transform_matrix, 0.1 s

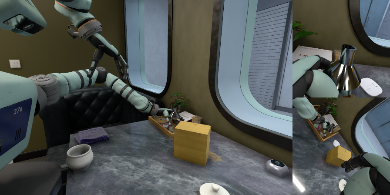R 391 86 1075, -9 -16 -98, 94 30 -14, 81, tips 13 -10 103, 18 89 104, 3 90 105. L 697 310 816, 42 -74 -52, -88 -48 -2, 80, tips 12 7 104, 18 -84 106, 4 -87 106. Camera 438 -376 1105, 15 97 -21, 99 -15 -2
right matrix: -0.318 0.943 -0.093 0.391 0.941 0.302 -0.156 0.086 -0.119 -0.138 -0.983 1.075; gripper: 0.081; thumb: 0.013 -0.010 0.103; index: 0.018 0.089 0.104; middle: 0.003 0.090 0.105
left matrix: 0.236 -0.878 0.417 0.697 -0.469 -0.479 -0.742 0.310 0.851 -0.021 -0.525 0.816; gripper: 0.080; thumb: 0.012 0.007 0.104; index: 0.018 -0.084 0.106; middle: 0.004 -0.087 0.106

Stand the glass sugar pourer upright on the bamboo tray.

right matrix: -0.318 0.943 -0.093 0.391 0.941 0.302 -0.156 0.086 -0.119 -0.138 -0.983 1.074
left matrix: 0.236 -0.878 0.417 0.695 -0.469 -0.479 -0.742 0.312 0.851 -0.021 -0.525 0.818; gripper: 0.079; thumb: 0.013 0.007 0.104; index: 0.018 -0.085 0.106; middle: 0.004 -0.086 0.106
